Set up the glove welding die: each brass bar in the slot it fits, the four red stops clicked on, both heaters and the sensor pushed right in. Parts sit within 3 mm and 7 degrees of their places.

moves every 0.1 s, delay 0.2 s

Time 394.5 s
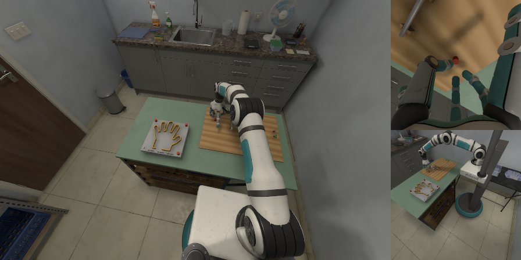C554 R538700430500600500405500532028t500478646i613464629m513518646r487518646l388463629e545592338 E512554

R501508498
R501515498
R501520498
R501519499
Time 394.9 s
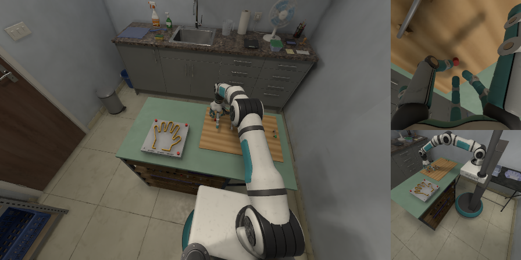C554 R538703430500600500405500533028t500478646i613464629m513518646r487518646l388463629e545594338 E512554

R501513499
R501506499t500501500m499500500r501499500
R501502499t500504500m498497500r503497500
R501501499
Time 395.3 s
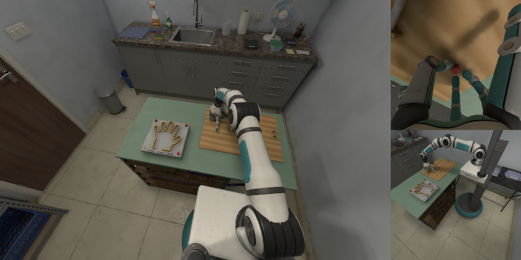C554 R538710430500600500405500533028t500478646i613464629m513518646r487518646l388463629e545599340 E512554

Rt500504500m498497500r503497500
Rt500504500m497497500r502496500
Rt500504500m497497500r502496500
Rt500504500m497496500r502496500
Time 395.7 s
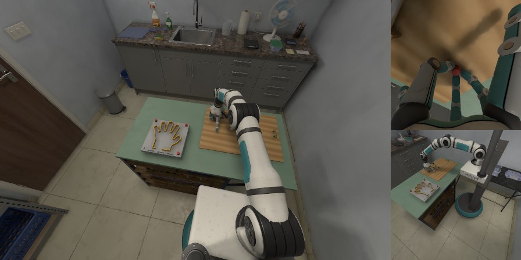C554 R539711430500600500405500533020t500482646i613464629m511515646r490515646l388463629e545600340 E512554

Rm497496500r503496500
Rt500505498i499500501m498496498r503496498
R500498498t500514491i495501504m493489492r508490492l504502504
R500495498t500523484i494502505m488483486r512483486l506502505
R501489499t500525482i494502505m487482485r513482485l506502505
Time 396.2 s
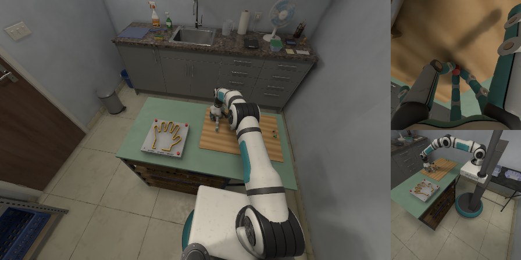C554 R539711430500600500405500533014t500485647i613464629m509513647r491512647l388463629e545600340 E512554

R501479498t500523483i494502505l506502505
R498471497i494502505m487483486l506502505
R490469494500499500500i494502504l506502505
R481473488500498500500t500522484i494502504l506502504
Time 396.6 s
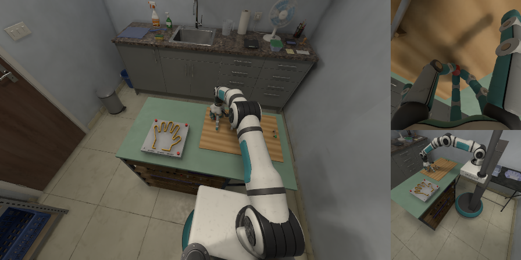C554 R539706430500600500405500533011t500487645i606466635m509512646r492511646l394466635e545596339 E512554

R467482481500496500500i494502504l506502504
R456492474500495500500i493502504
R448498470499494500500i493502504l505501503
R445498469499493500500i494502503l504501502
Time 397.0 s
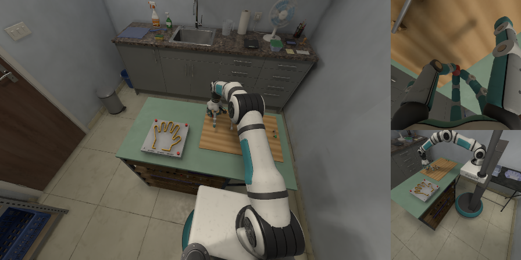C554 R529696425500600500404500529011t500487645i599468640m508512646r492511646l401468640e541585335 E512554

R444499469500493500500i494502503
R444498469500494500500l502501501
R444499468500494501500l503501501
R444499469500493501500
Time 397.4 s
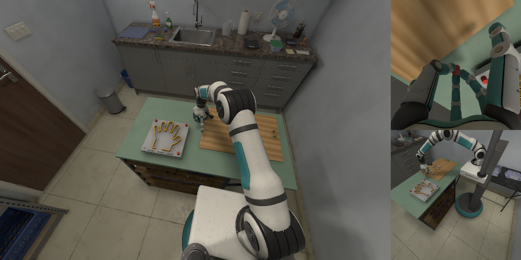C554 R505695412501600500402501520011t500487645i592470644m508512646r492511646l406469643e529577329 E512554

R444499468499493500500t500522485l503501501
R444498468500493500500l503501501
R444498469500493501500
R444498469500494501500
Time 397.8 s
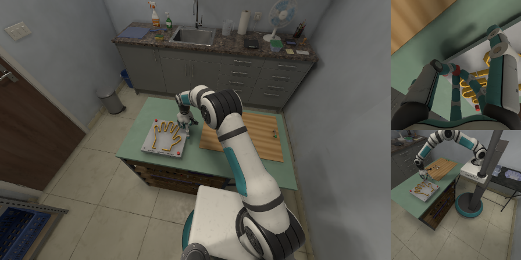C554 R480695398501600500400501510011t500487645i589471645m508512646r492511646l409470644e517574323 E512554

R444499469500494501500
R444499468500493500500
R445499469499493500500
R447499470499494501500
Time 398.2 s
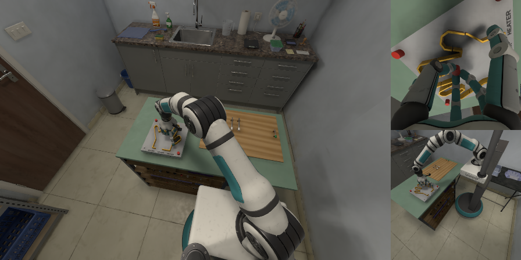C554 R455695385500600500400500500011t500487645i589471645m508512646r492511646l411471645e505575316 E512554

R452499473500495501500
R457499475500495501500
R465499479500495501500
R473498484500497501500
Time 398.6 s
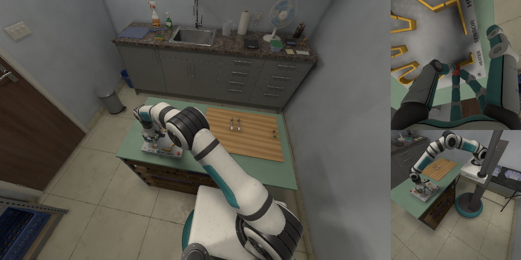C554 R431695372501600500400501490011t500487645i589471645m508512646r492511646l411471645e494581310 E512554

R481499488500498500500
R487498492
R494499495500499501500
R498499498m486483485r512482485
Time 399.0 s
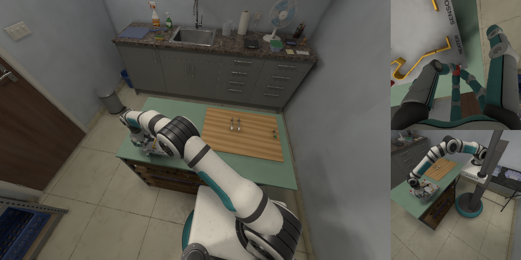C554 R418695365501600500401501485011t500487645i589471645m508512646r492511646l411471645e488586307 E512554

R500498499
hold
hold
hold
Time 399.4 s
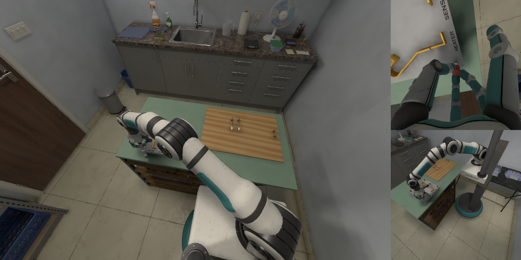C554 R416695364500600500401500484011t500487645i589471645m508512646r492511646l411471645e487587306 E512554

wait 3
R502503498502500501500
R503506497504500502500
R502504497503500502500
hold
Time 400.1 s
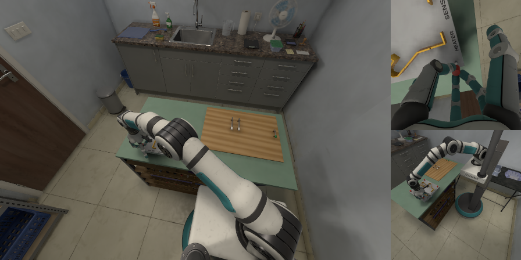C554 R416696364499600501401499484011t500487645i589471645m508512646r492511646l411471645e488586306 E512554

R501499499
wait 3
R501500498
R501501498501500501500
R501502498
